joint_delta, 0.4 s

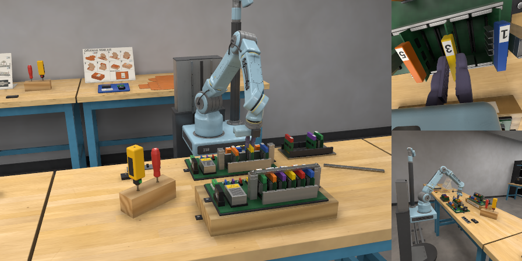R joints -24 35 -26 101 -2 71 -29, 527 51 105, -22 1 -98, 2 100 1, 11. Torso joints 518. Base. Camera 1901 -507 686, -92 22 -33, 24 97 -2

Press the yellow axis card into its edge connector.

R502509503503509487502489 B500500500
